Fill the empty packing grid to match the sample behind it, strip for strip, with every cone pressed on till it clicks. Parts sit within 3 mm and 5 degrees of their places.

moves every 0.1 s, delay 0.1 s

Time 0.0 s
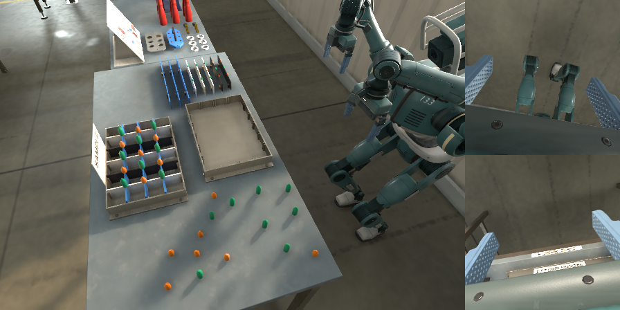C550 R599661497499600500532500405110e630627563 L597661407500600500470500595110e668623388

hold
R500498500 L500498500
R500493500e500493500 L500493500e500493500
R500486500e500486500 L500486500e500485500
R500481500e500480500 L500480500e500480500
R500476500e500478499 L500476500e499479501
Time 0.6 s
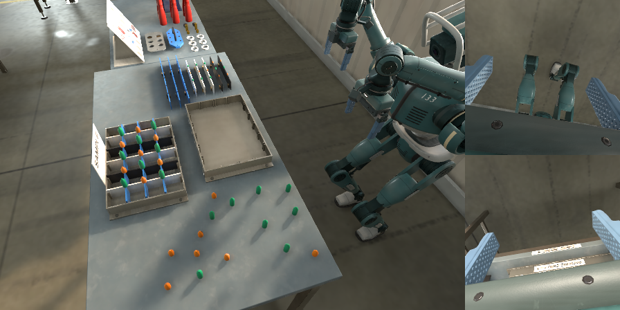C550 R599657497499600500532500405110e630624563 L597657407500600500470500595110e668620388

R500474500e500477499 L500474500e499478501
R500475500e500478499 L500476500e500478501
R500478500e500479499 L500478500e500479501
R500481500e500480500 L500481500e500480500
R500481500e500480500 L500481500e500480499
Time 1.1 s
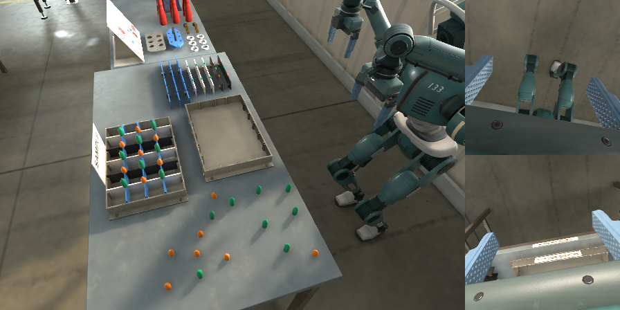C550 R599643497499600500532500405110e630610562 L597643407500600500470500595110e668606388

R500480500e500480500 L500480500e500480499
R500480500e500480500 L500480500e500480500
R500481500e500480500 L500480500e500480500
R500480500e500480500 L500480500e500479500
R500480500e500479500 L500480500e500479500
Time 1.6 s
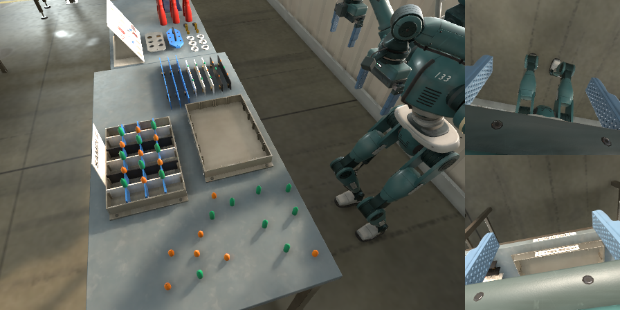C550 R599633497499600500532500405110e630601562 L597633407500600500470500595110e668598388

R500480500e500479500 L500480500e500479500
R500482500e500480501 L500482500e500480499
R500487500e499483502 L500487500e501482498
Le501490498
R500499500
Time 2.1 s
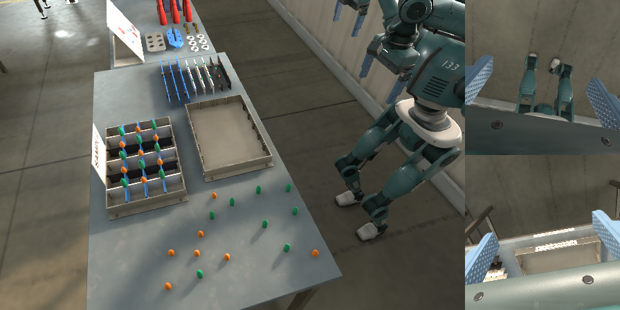C550 R599624497499600500532500405110e630591563 L597624407500600500470500595110e668587388

hold
hold
hold
R495506510500506500460 L508506494500494500460
R489514522500513500460 L516515487500488500460e517502479
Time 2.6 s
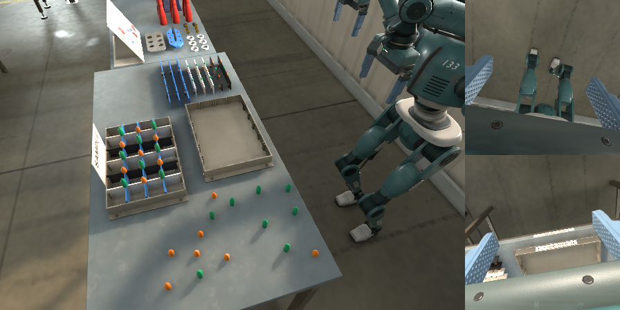C550 R599625497499600500531500405110e630590563 L597625407500600500469500595109e668586388

R484521534500520500460e497522526 L525522480500482500460e524505468
R481525541500525500460 L530527476500477500460e529509462
R479528544500527500460e499531531 L533530474500475500460e530517458
R479528544500527500460e499533528 L534531473500475500460e529523459
R478528544500527500460e501532525 L534531473500475500463e529527462
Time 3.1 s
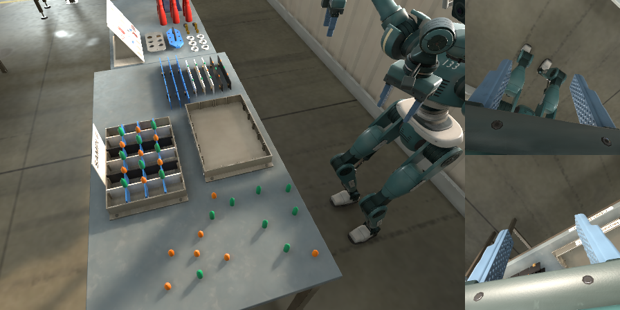C550 R588639519500600500484500401065e629605579 L614640394500600500432500573060e684593366

R478527544501526500460e502532523 L533530473500474500500e529530465
R479527545501526500500 L534530474501474499500e530532468
R479528545500527500500 L534531473501475499500e531534472
R479528544500527500500 L534531473500475500500e532536475
R478527544501527500500e504524512 L533530473500475500500e534537479
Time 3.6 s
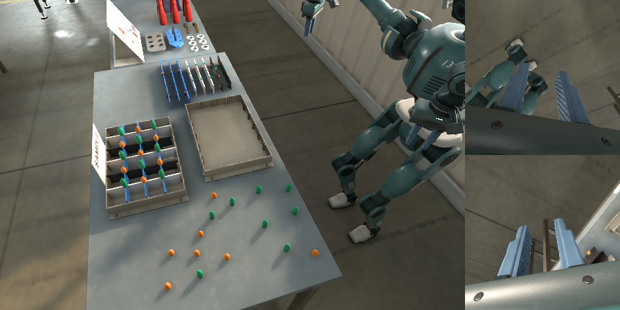C550 R576654544500600500439500421025e632621590 L633657380500600500406499534032e701611350

R478527544501527500500e502524510 L533530474500475499500e533542482
R478528544500527500500 L533531473500475499500
R478527544500526500500 L534531473500475499500
R478527545501526500500 L534530473500474500500
R478527545501527500500 L534530474499474500500
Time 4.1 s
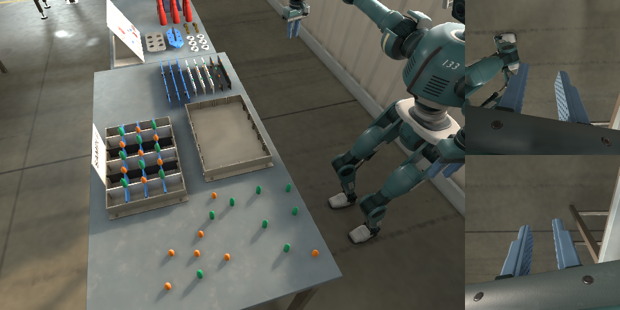C550 R565667565501600500411501455025e633629593 L649672367500600501400500493032e717630344

R478527544500527501500 L533531474500475499500
R478527545500525501500e492509497 L533530473500477499500e536542511
R478525543501522501500 L533528474500479499500e537531515
R482519535501518500500 L528520479499484499500e530518514
R486510525501513501500 L519511485499489500500e521509511
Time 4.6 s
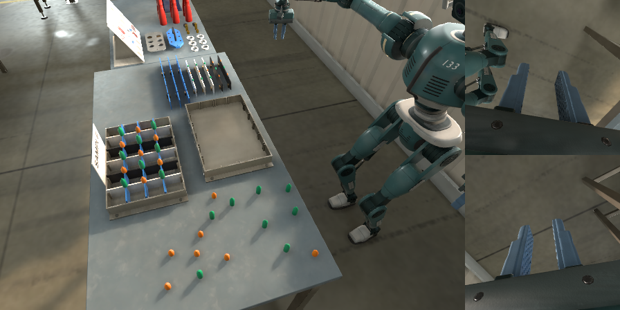C550 R553682590501600500400501502025e628633591 L668688353500600500414500450032e740656349

R492504513500506501500 L509505491
L502501497500498500500
R499500500
hold
hold
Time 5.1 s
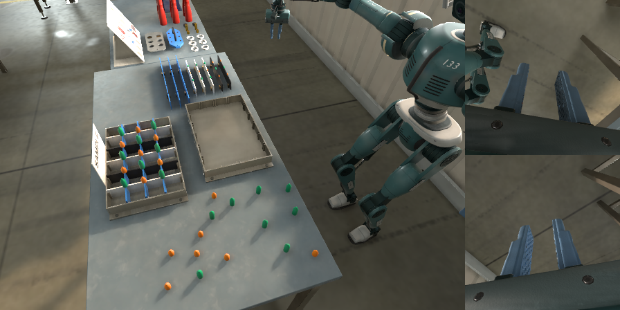C550 R551683593500600500400500507025e627633590 L670689350500600500416500445032e742657351

hold
B501499501
B504496503
L500500500 B509492506
B514488508
B519484511
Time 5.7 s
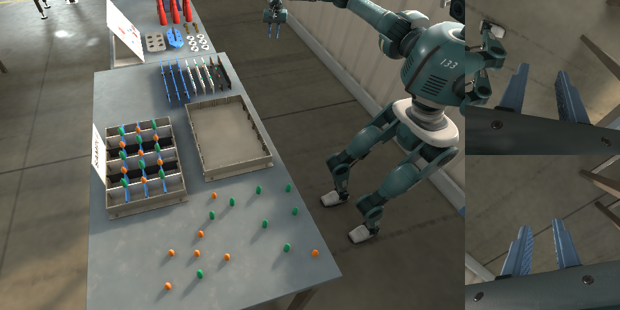C550 R547683593500600500400500506025e624633590 L669689351500600500417500444032e741657352

B524480515
B528476518
B531473519
B534470521
B538468523
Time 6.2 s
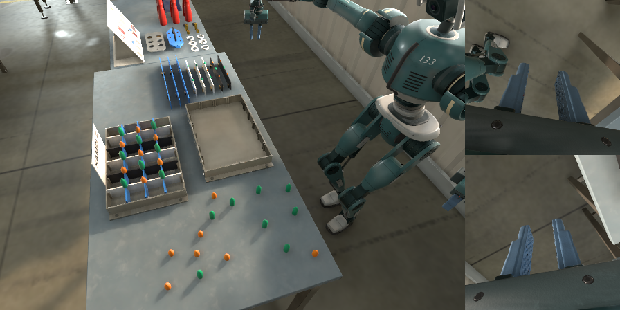C550 R523683590500600500400500500025e601633592 L659689357500600500421500439032e732657361

B540466525
B542465526
B543464527
B544463528
B545463528
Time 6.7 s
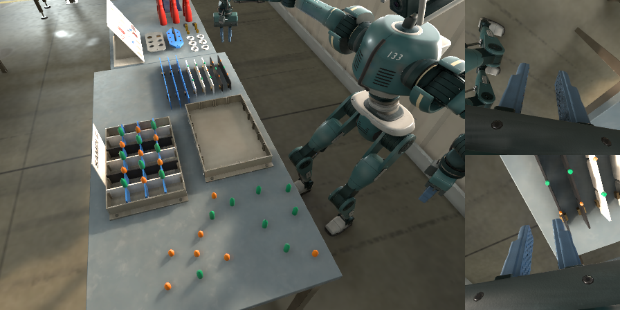C550 R482683582500600500401500489025e556633592 L642689364500600500427500431032e713657377

B544463527
B543463526
B542464526
B540466525
B537469523
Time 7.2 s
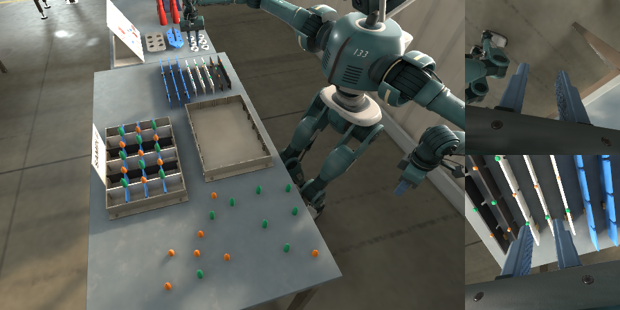C550 R447683571500600500402500480025e525633589 L627689369500600500434500425032e698657387

B534471521
B531474520
B527477517
B523480514
B518484511
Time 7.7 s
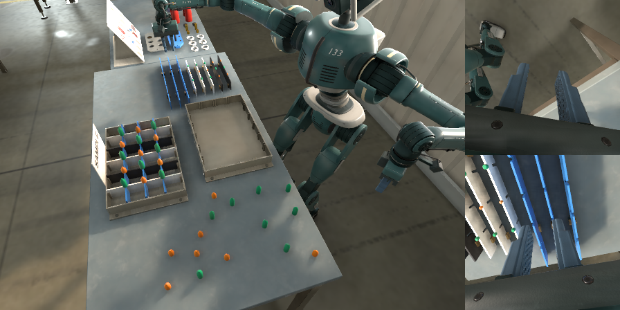C550 R419683560500600500404500473025e491633583 L613689372500600500440500420032e681657397

B514488509
B509492506
hold
hold
hold
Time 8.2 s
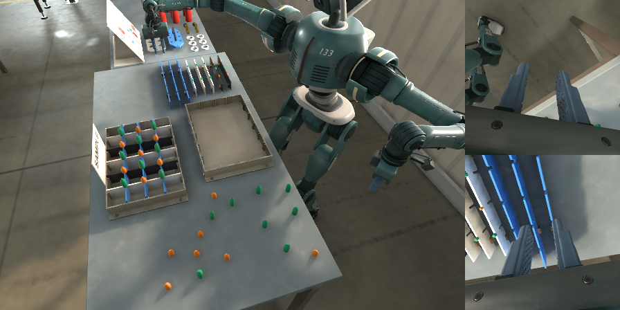C550 R412683557500600500404500471025e484633581 L610689373500600500441500419032e678657399

hold
hold
hold
hold
R500509499
R499520498
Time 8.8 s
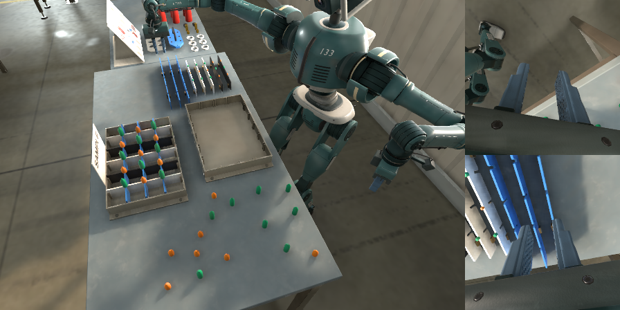C550 R413683557500600500404500471025e484633581 L611689373500600500441500419032e678657399

R498531497
R498539496500499501500
R498543496
R498541497
R498532497
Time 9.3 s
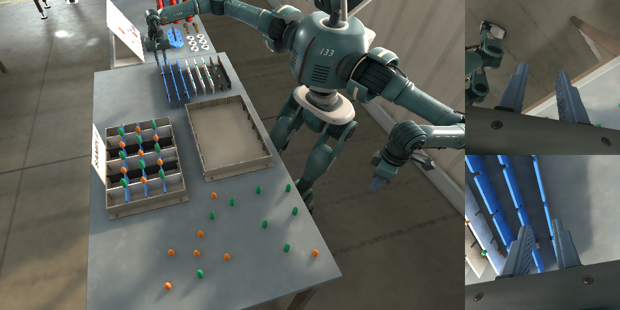C550 R412700555500600500405500470025e483637580 L611689373500600500441500419032e678657399

R499523497
R499511498
R500503500
hold
hold
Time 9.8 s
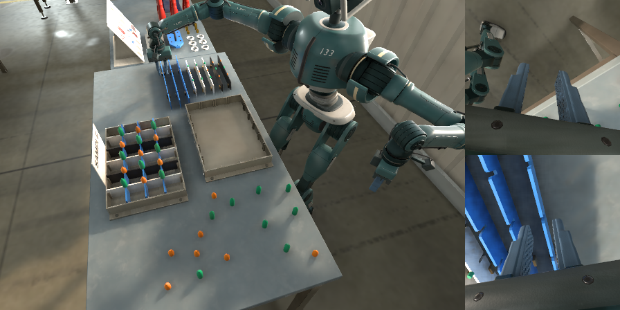C550 R411711554499600500405499470025e482640578 L611689373500600500441500419032e678657399

R499509500501499501500
R499518500e498508498
R500526500e497512497
R500529500e497512496
R501527500
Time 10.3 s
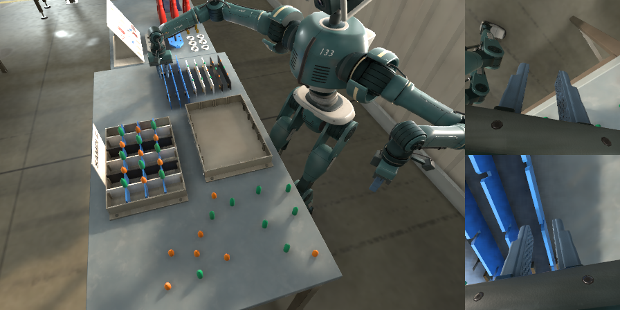C550 R411717554499600501405499469025e481643577 L611689373500600500441500419032e678657399

R500520500
R500511500
hold
hold
R500499500500500500475
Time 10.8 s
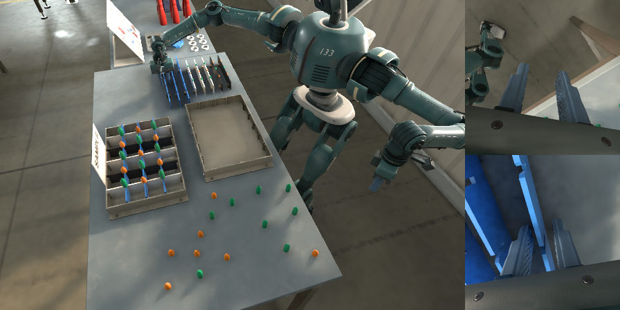C550 R411726554499600501405499469025e480646575 L611689373500600500441500419032e678657399

hold
hold
hold
hold
hold
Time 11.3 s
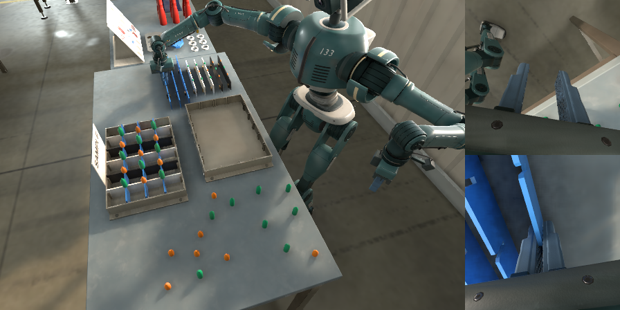C550 R411726554499600501405499469004e480646575 L611689373500600500441500419032e678657399

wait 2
R500487500
R500472499
R501457498
R504451495
R513462480
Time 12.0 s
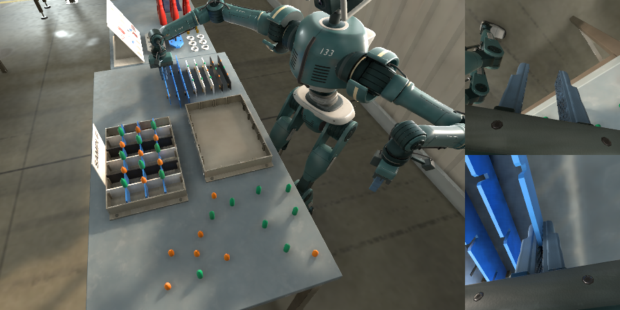C550 R411716554498600501405499469004e481643578 L611689373500600500441500419032e678657399

R524479465
R530492456
R531498454e500494499
R531500453500500500500
R532500452
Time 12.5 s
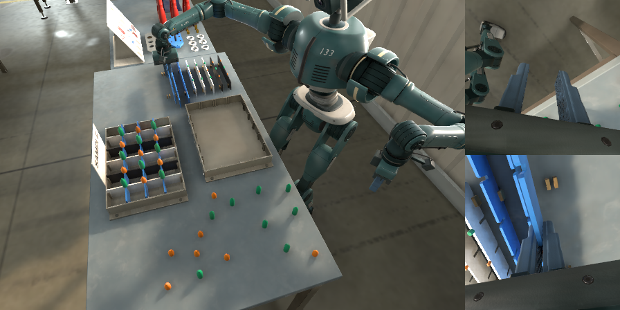C550 R423705536498600501405499469004e484639582 L611689373500600500441500419032e678657399

R532501453
R532501453500500499500
R532500453
R531500453
R531500454500500500500e488490471
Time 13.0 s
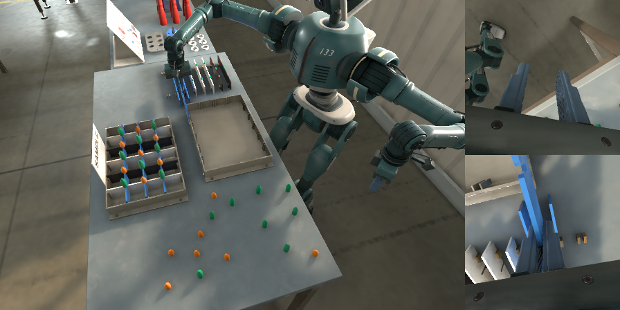C550 R441705511498600502405499470004e480637574 L611689373500600500441500419032e678657399

R531500454
R531500453
R532500453500499500500
R532500454
R531500454500500500500
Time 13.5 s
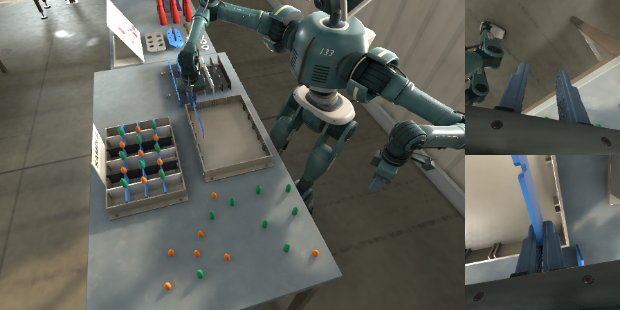C550 R458705486498600502405499470004e474633557 L611689373500600500441500419032e678657399

R531500454e496493454
R529501456500500500500
R522505466
R515511478500500500500
R507512490
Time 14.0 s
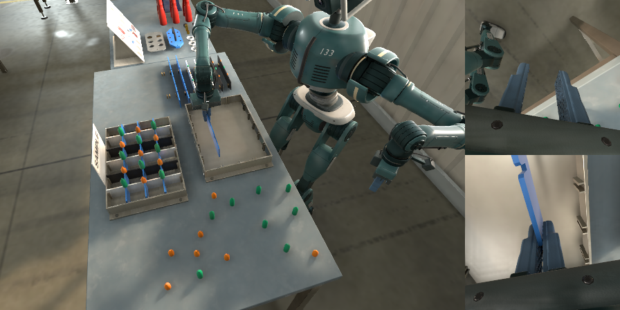C550 R474707463498600503405499469004e472631535 L611689373500600500441500419032e678656399

R502509497
R499505500
hold
hold
hold
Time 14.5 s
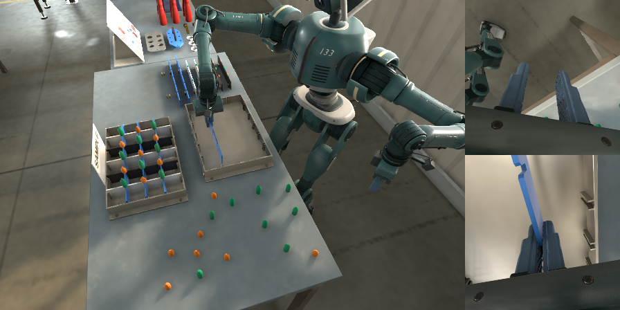C550 R475711460498600503405499469004e472633531 L611689373500600500441500419032e678656399

R500502499
R500506498500500499500
R500509498
R500509499
R501506498
R501502497
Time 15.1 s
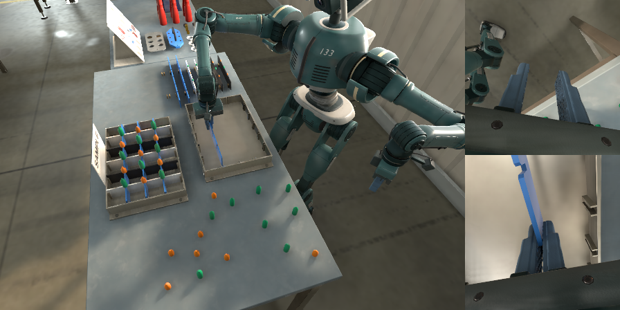C550 R475715460499600503405500470004e472635530 L611689373500600500441500419032e678657399

R500501498
R500502499499500500500
R500504500498500500500
R500505500498500500500
R500507500
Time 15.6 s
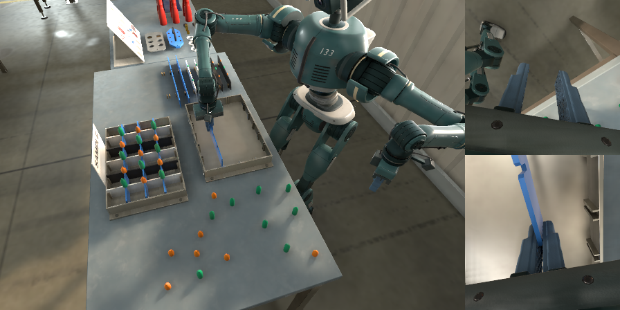C550 R476716459499600501405499469004e472636530 L611689373500600500441500419032e678656399

R500509501
R500513501
R500515500
R500514500
R500512501
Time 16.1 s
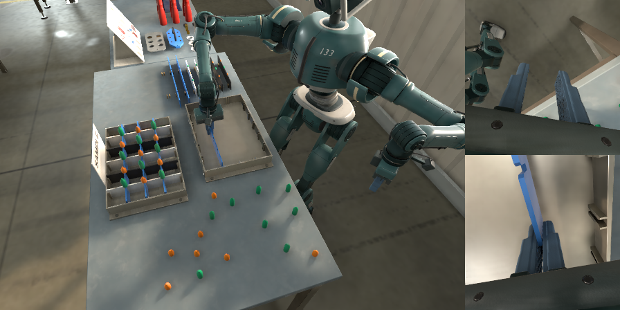C550 R476722459499600500405499469004e472639530 L611689373500600500441500419032e678657399

R500507501
hold
R500501500
hold
R500500500
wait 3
R500500500500500500511
hold
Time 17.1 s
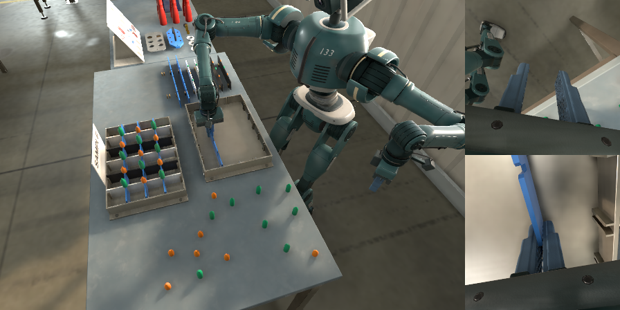C550 R476725459499600500405499469004e471640529 L611689373500600500441500419032e678657399

hold
hold
R500499500500500500509
R500490500
R500478500
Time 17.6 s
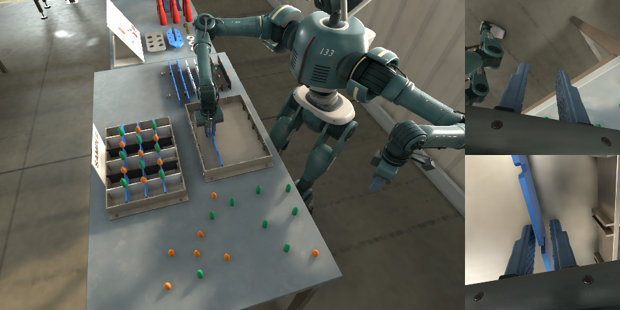C550 R476724459499600500405499469024e471640529 L611689373500600500441500419032e678656399

R499464502
R498455505
R490463518
R481480535
R476493546e503497546
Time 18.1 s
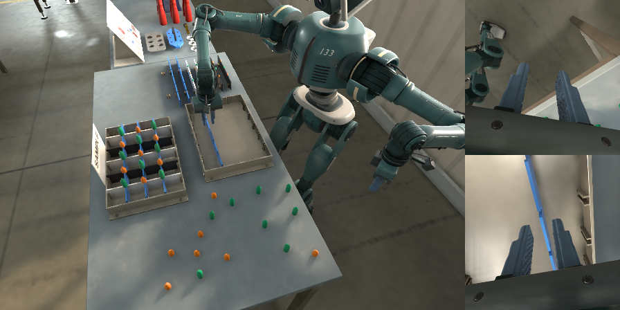C550 R474707463499600500405499470024e472633536 L611689373500600500441500419032e678656399

R475499548
R475502548
R474502548
R474502548
R475502548
